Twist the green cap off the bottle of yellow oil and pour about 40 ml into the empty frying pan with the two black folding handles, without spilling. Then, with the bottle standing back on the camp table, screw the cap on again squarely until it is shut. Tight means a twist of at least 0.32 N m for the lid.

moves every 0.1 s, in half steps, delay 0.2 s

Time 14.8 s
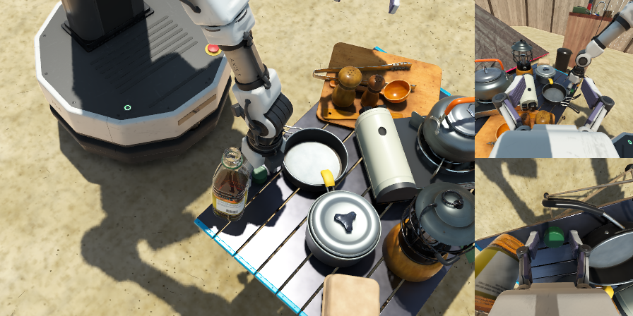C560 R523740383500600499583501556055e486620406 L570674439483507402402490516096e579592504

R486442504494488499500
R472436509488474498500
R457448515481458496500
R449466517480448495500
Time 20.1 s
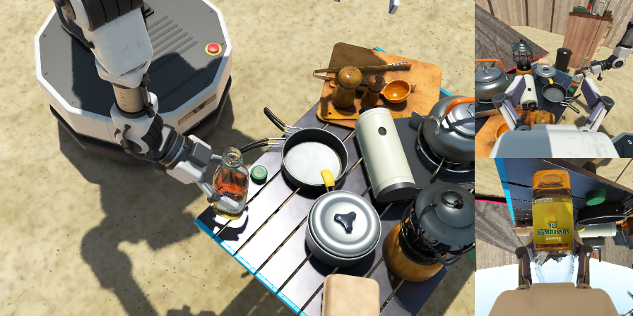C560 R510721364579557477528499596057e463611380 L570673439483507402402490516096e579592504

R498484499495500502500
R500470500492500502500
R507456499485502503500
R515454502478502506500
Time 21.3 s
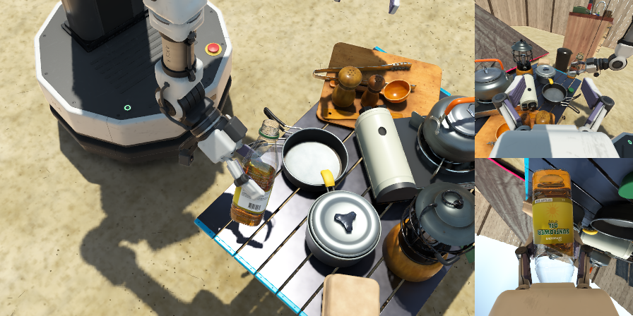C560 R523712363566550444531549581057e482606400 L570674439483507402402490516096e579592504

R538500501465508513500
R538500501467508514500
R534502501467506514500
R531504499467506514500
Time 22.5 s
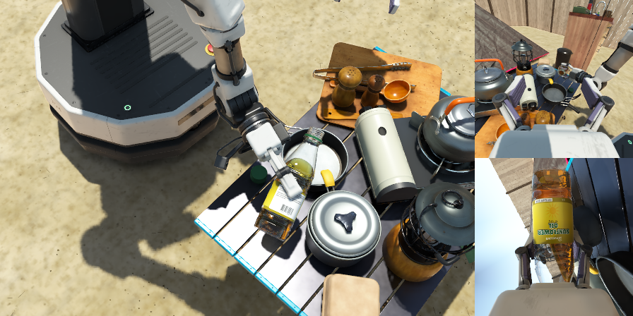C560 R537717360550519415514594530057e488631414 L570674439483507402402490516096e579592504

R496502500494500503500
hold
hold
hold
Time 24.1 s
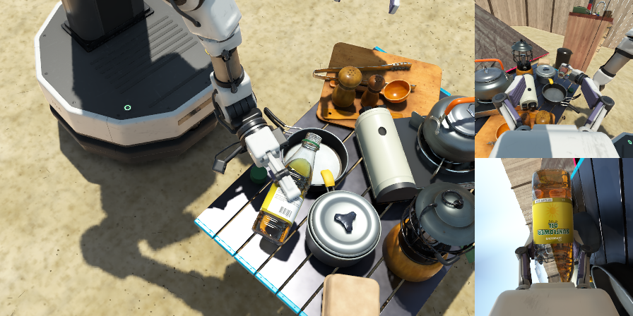C560 R536718359549516414512596524057e487634413 L570674439483507402402490516096e579592504

hold
hold
hold
R497496501497500501500
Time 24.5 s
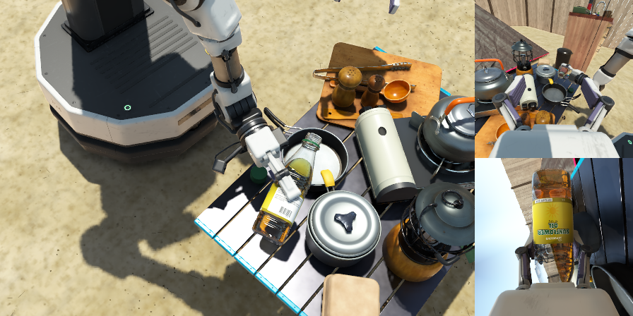C560 R536718359549516414512596524057e487634413 L570674439483507402402490516096e579592504

R498494499495500502500
R498494499492500502500
R497494498491500504500
R497492498490500506500
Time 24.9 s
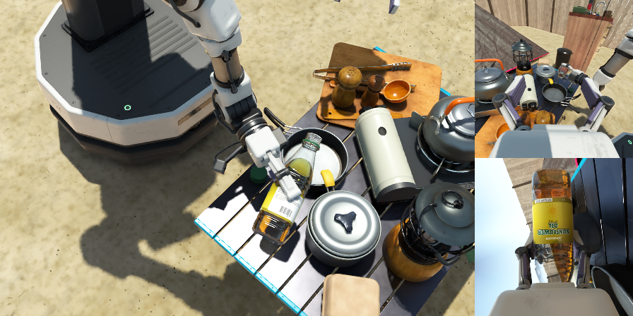C560 R536717359549513414511597521057e487635413 L570674439483507402402490516096e579592504

R497490498488500505500
R497492498488500505500
R497492498488500505500
R497494498491500504500
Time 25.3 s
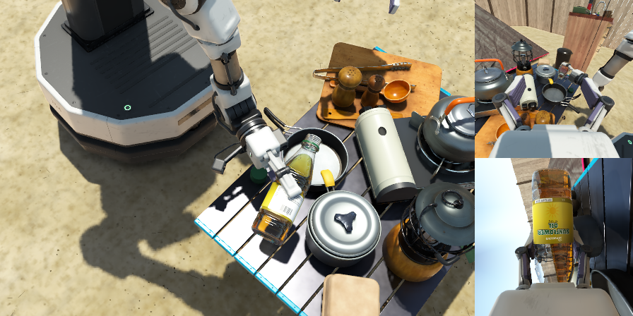C560 R536716359549508413507599513057e487637413 L570674439483507402402490516096e579592504

hold
R498496499497500501500
hold
hold
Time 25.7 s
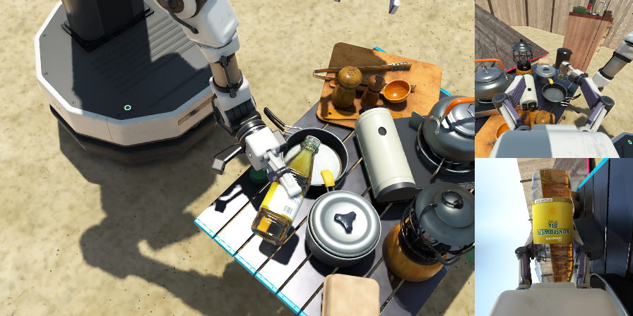C560 R536716358548506413505599509057e486638413 L570674439483507402402490516096e579592504

hold
hold
hold
hold
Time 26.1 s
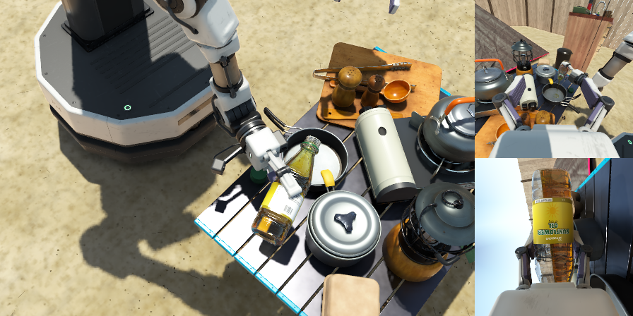C560 R536716358548506413505600509057e486638413 L570674439483507402402490516096e579592504

hold
hold
R498496503506500497500
R500498504513500493500
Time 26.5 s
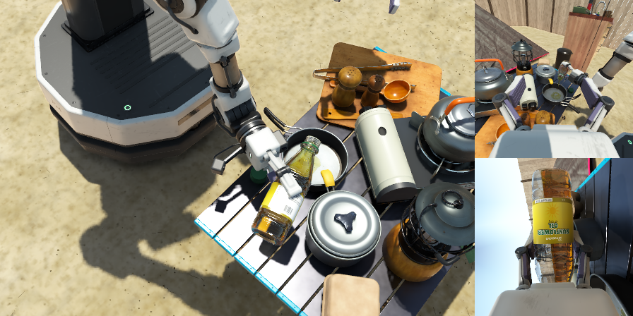C560 R536716358548506413505600509057e486638413 L570674439483507402402490516096e579592504

R501500507519500490500
R502500508526500487500
R502498508531500485500
R503494511531500485500
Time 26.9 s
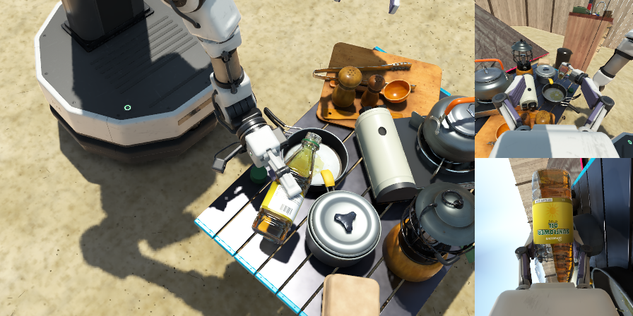C560 R536716360549514414512597523057e488633414 L570674439483507402402490516096e579592504

R506490515531500485500
R506486515532500484500
R498482512532498484500
R490482510531496485500
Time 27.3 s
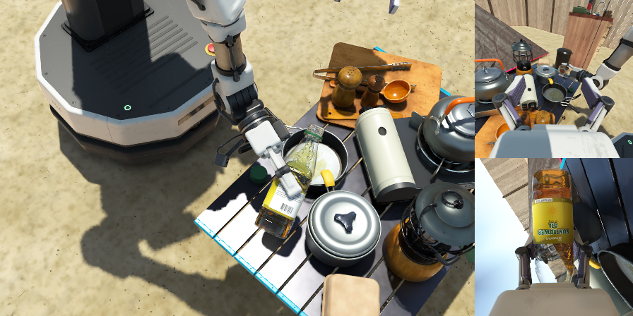C560 R538715362552529420523586546057e490623415 L570674439483507402402490516096e579592504

R478486506531496485500
R469490503531496485500
R461492501531494485500
R454494499531492485500
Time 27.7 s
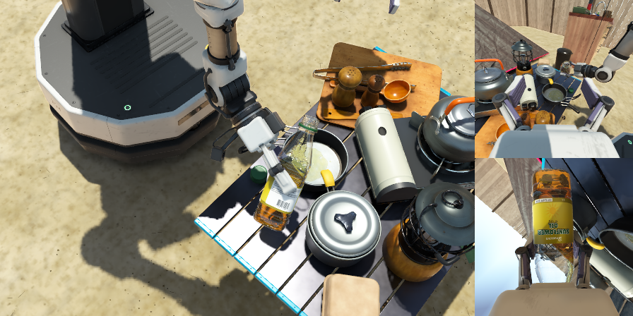C560 R534713364558541430530569565057e489613412 L570674439483507402402490516096e579592504

R453494498533492486500
R454494497533492486500
R454494497532492488500
R453496498532492488500
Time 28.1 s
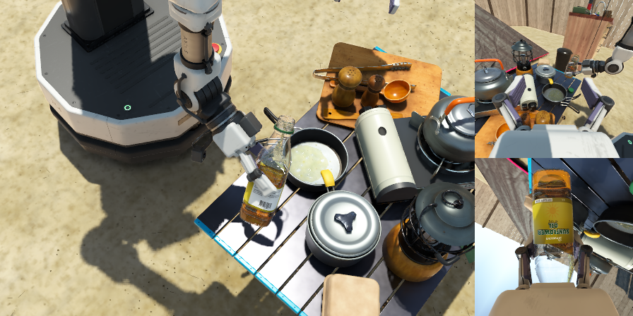C560 R525712364566550445533547582057e483606401 L570674439483507402402490516096e579592504

R454496499532492488500
R454496499535492487500
R455504498534492489500
R460512498532492488500
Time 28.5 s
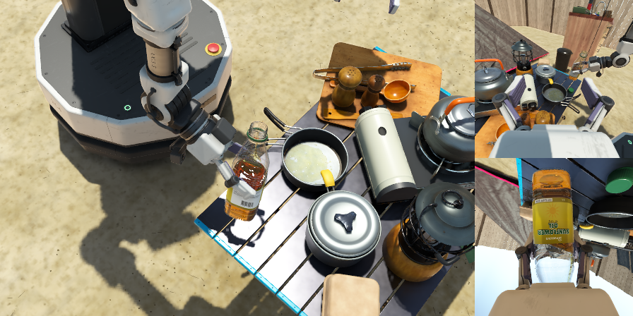C560 R515711364574556462531522592057e472602389 L570674439483507402402490516096e579592504

R475530500526494491500
R487542499519498495500
R494536499
R497522501503500499500
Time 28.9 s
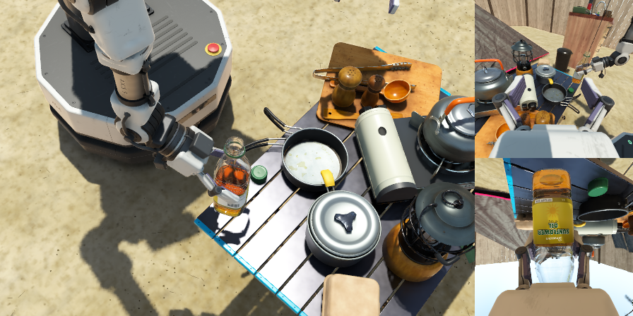C560 R510718364578557476528502596057e463608380 L570674439483507402402490516096e579592504

R497508501
R497502501500500500510
R499500502500500500507
hold
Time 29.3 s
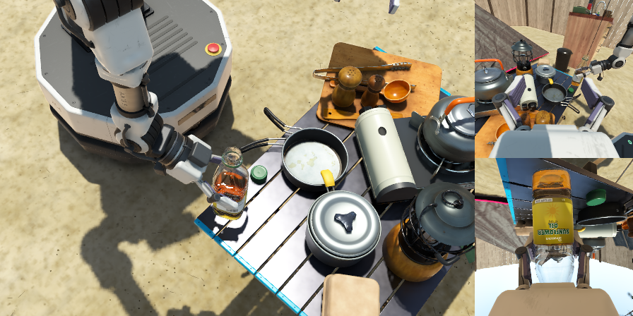C560 R510721364579557477528500596060e463611380 L570673439483507402402490516096e579592504

hold
R498498499500500500526
hold
hold
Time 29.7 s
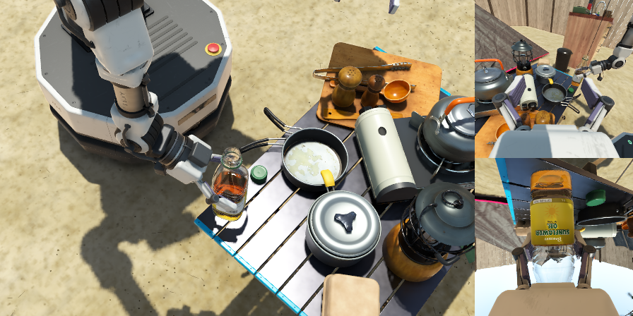C560 R510721364579557477528500596070e463611380 L570674439483507402402490516096e579592504

R499498502
hold
hold
hold
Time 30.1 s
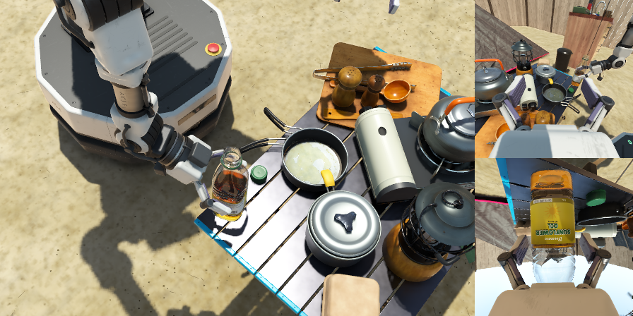C560 R510721364579557477528500596090e463611380 L570674439483507402402490516096e579592504

hold
hold
hold
hold
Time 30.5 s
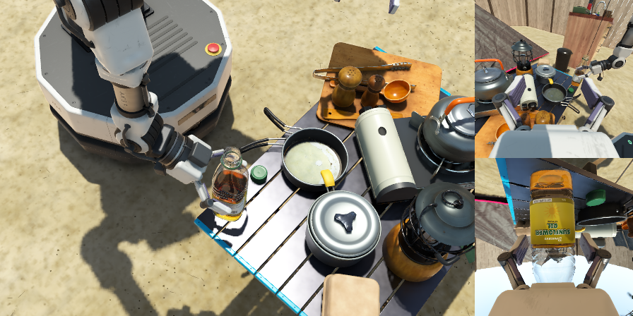C560 R510721364579557477528500596090e463611380 L570674439483507402402490516096e579592504

hold
hold
hold
hold
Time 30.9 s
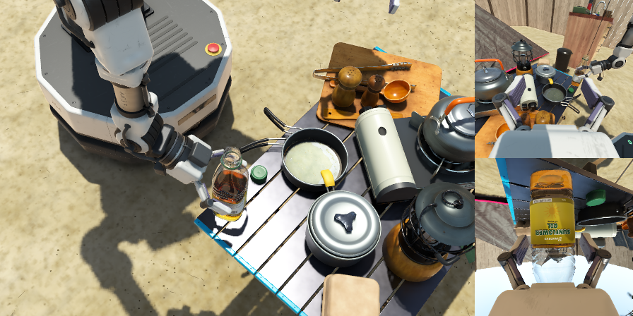C560 R510721364579557477528500596090e463611380 L570674439483507402402490516096e579592504

hold
hold
hold
hold
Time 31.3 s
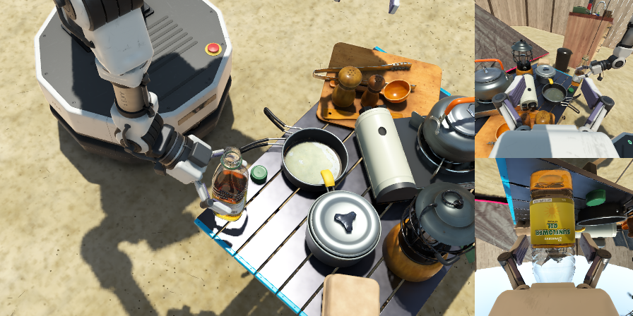C560 R510721364579557477528500596090e463611380 L570674439483507402402490516096e579592504

hold
hold
hold
hold
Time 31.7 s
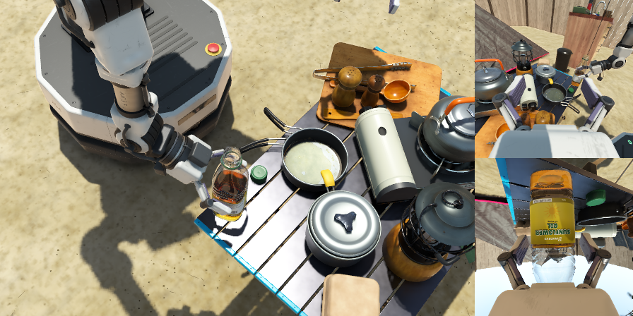C560 R510721364579557477528500596090e463611380 L570674439483507402402490516096e579592504

hold
hold
hold
hold
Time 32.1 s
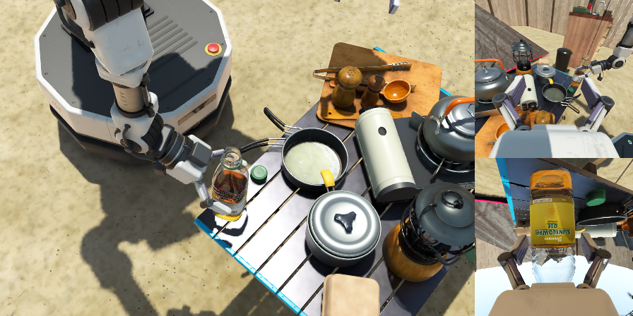C560 R510721364579557477528500596090e463611380 L570674439483507402402490516096e579592504

hold
hold
hold
hold
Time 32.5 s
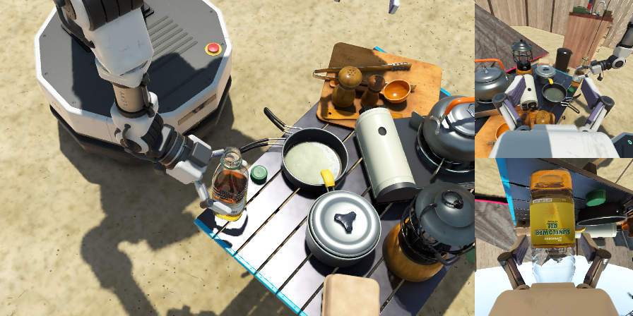C560 R510721364579557477528500596090e463611380 L570674439483507402402490516096e579592504

hold
hold
hold
hold
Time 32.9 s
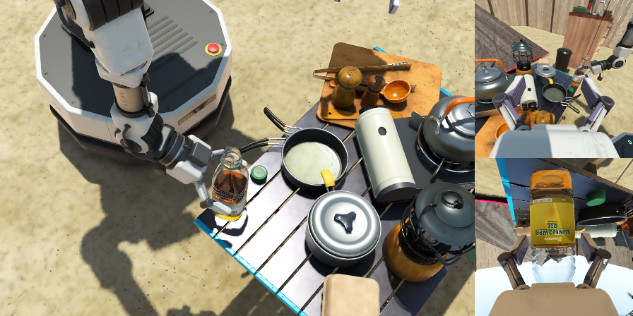C560 R510721364579557477528500596090e463611380 L570674439483507402402490516096e579592504

hold
hold
hold
hold
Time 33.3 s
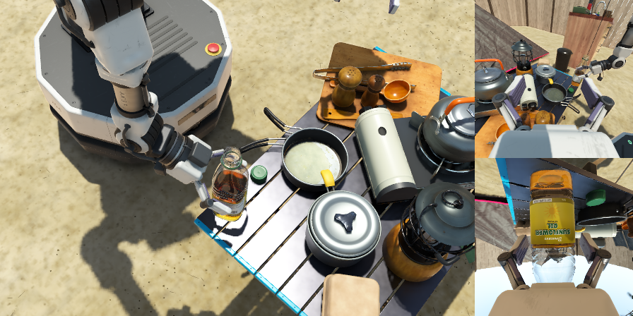C560 R510721364579557477528500596090e463611380 L570674439483507402402490516096e579592504

hold
hold
hold
hold
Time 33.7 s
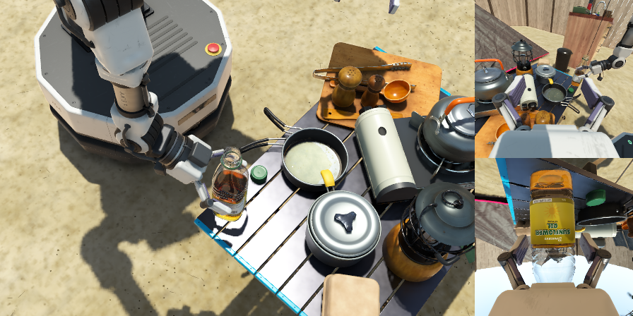C560 R510721364579557477528500596090e463611380 L570674439483507402402490516096e579592504

hold
R499498502500500500464
hold
hold
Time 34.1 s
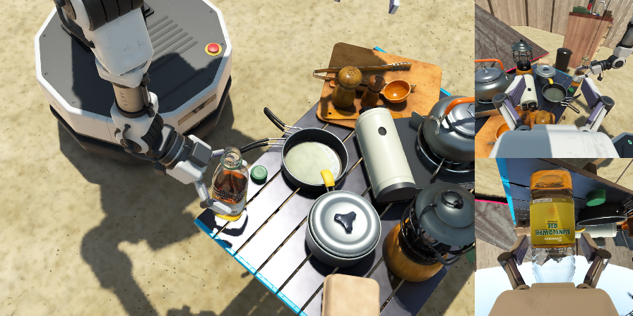C560 R510721364579557477528500596090e463611380 L570674439483507402402490516096e579592504

R498498499
hold
hold
hold
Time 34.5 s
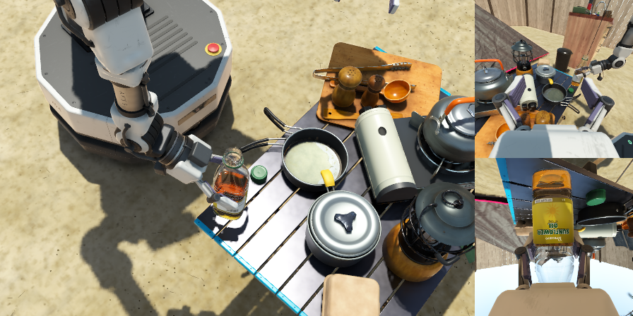C560 R510721364579557477528500596057e463611380 L570673439483507402402490516096e579592504

R500500500500500500496
hold
hold
hold
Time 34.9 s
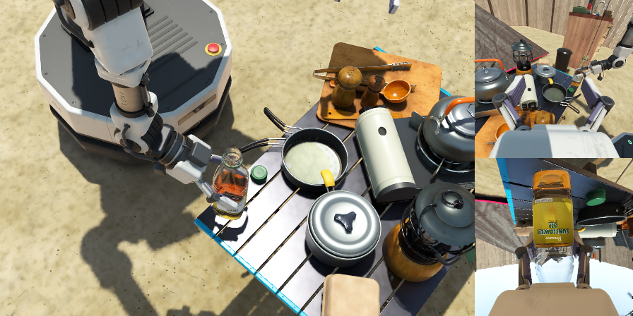C560 R510721364579557477528500596057e463611380 L570673439483507402402490516096e579592504

hold
R500486500496500500500
R500470500492500502500
R507456499485500503500
